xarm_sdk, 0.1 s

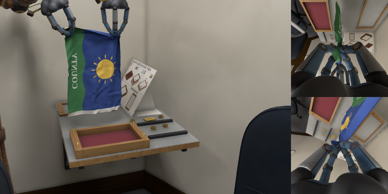R 467 -438 485, 0 0 -100, 93 37 0, 0, tips 0 -5 179, 12 0 179, 5 12 177, -11 2 180. L 335 -260 485, 26 -34 -90, 19 94 -30, 4, tips 0 12 175, 10 -1 173, 1 -12 174, -10 1 174. Base. Camera -886 -980 587, 92 26 -29, 28 -96 1
right.set_servo_cartesian([466.5, -437.6, 484.6, 179.9, 0.1, 111.7])
right.set_gripper_position(0)
right.move_thumb(0.0, -4.6, 178.5)
right.move_index(12.2, 0.0, 179.4)
right.move_middle(5.3, 11.5, 176.5)
right.move_ring(-11.4, 2.0, 180.2)
left.set_servo_cartesian([335.3, -259.7, 484.5, -161.7, 17.7, 174.3])
left.set_gripper_position(19)
left.move_thumb(0.0, 12.1, 174.6)
left.move_index(10.3, -1.4, 173.4)
left.move_middle(0.9, -11.9, 174.3)
left.move_ring(-10.4, 1.3, 173.7)
base.move(0.0, 0.0, 0.0)

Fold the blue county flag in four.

right.set_servo_cartesian([467.2, -439.4, 484.5, 179.9, 0.5, 111.6])
right.move_thumb(0.0, 18.1, 163.1)
right.move_index(-21.2, -0.1, 155.4)
right.move_middle(0.0, -15.1, 157.7)
right.move_ring(24.3, 0.0, 154.5)
left.set_servo_cartesian([333.2, -258.4, 485.1, -161.7, 17.7, 174.2])
left.set_gripper_position(0)
left.move_thumb(0.0, -0.5, 166.3)
left.move_index(-8.9, -0.2, 159.5)
left.move_middle(0.1, 8.4, 159.7)
left.move_ring(8.9, -0.3, 160.0)
base.move(-0.1, 0.0, 0.0)
